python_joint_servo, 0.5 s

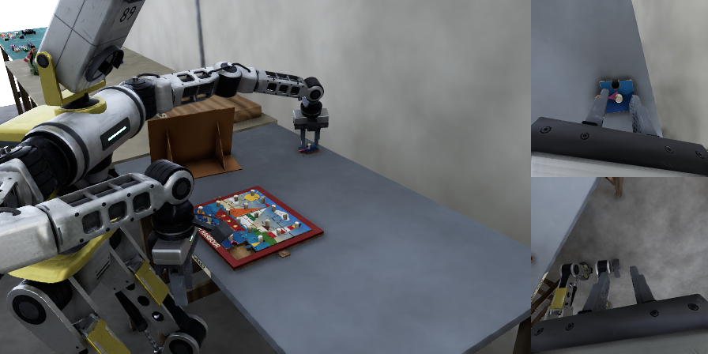R joints 109 67 -105 128 -83 87 -127, 339 -248 936, 0 0 -100, 13 -99 0, 34. L joints 87 63 -112 35 95 -72 -99, 413 691 832, -8 25 -97, 96 29 0, 34. Torso joints 365. Base. Camera 656 -882 1486, -22 87 -44, 97 23 -4
right.servo_j([1.898, 1.169, -1.839, 2.242, -1.452, 1.519, -2.217])
right.gripper.move(0.034)
left.servo_j([1.516, 1.107, -1.962, 0.611, 1.657, -1.254, -1.735])
left.gripper.move(0.034)
torso.move(0.365)
base.move(0.000, 0.000, 0.000)

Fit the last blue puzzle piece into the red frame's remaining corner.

left.servo_j([1.493, 1.098, -1.952, 0.593, 1.671, -1.243, -1.744])
left.gripper.move(0.000)
